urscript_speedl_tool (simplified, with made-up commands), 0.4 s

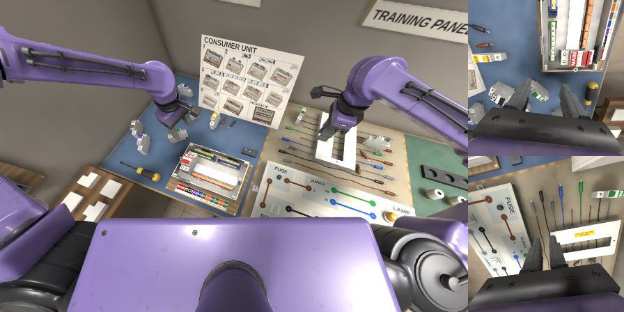R 297 431 290, 1 100 0, 36 0 93, 18. L -189 471 338, 0 100 -1, -53 -1 -85, 57. Base. Head 0 64. Camera 621, 0 90 44, 100 0 0

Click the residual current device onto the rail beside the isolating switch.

right: speedl(in_tool([0.000, 0.000, 0.000, 0.00, 0.00, 0.00]), a=5)
right: rq_move(207)
left: speedl(in_tool([-0.158, -0.169, 0.015, 0.00, 0.00, 0.52]), a=5)
left: rq_move(92)
set_base([0.000, 0.000, 0.000])
set_head([0.00, 0.00])
